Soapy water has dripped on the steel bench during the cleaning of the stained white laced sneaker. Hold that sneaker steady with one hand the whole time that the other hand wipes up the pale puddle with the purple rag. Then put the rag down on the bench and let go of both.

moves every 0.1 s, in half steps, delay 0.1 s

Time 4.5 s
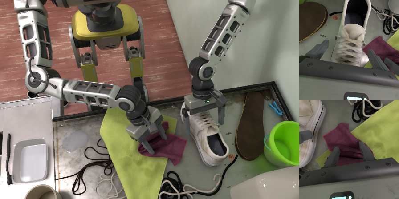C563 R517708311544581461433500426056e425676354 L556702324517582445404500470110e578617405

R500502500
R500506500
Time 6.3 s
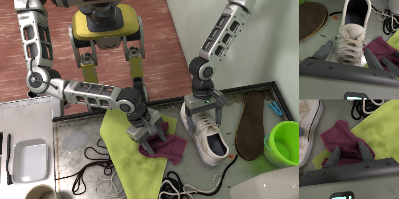C563 R517712311543581460433499426053e425677355 L556702324517582445405500470078e578617405

R500496500501500498490 L498500499500500500490
R500498500500500500490 L498500499500500500490
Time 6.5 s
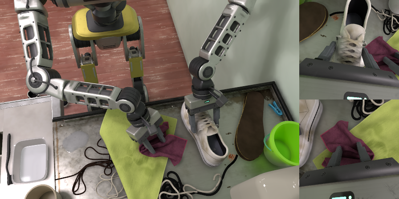C563 R517711311544581460433500426043e425677355 L556702324517582445405500470072e578617405

R502500501500500500490 L500500500500500500490
R500500500500500500490 L500500500500500500490
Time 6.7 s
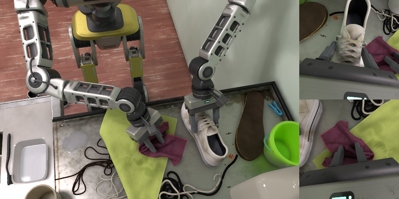C563 R517711311544581460433500426033e425677355 L556702324517582445405500470071e578617405

R500500500500500500490 L500500500500500500490
R500500500500500500490
